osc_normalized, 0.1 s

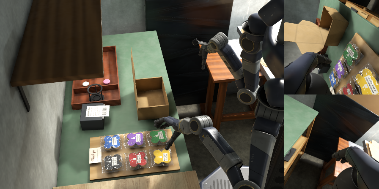R 279 -396 164, 17 0 -99, 7 -100 2, 96, tips 15 -12 123, 21 106 124, 4 106 125, -13 107 122, -28 104 102. L 456 124 144, 58 18 -80, -29 96 0, 96, tips 15 12 123, 21 -106 124, 4 -106 125, -13 -107 122, -28 -104 102. Base. Camera 410 1028 1250, 10 -72 -69, -99 -10 -4

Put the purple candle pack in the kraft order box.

[0.000, 0.000, 0.000, 0.000, 0.000, 0.000, -1.00, 0.000, 0.000, 0.000, 0.000, 0.000, 0.000, 0.000, 0.000, 0.000, 0.000, 0.000, 0.000, 0.000, 0.000, 0.000, 0.000, 0.000, 0.000, 0.000, 0.000, 0.000, -1.00, 0.000, 0.000, 0.000, 0.000, 0.000, 0.000, 0.000, 0.000, 0.000, 0.000, 0.000, 0.000, 0.000, 0.000, 0.000, 0.036, 0.071, -0.057]
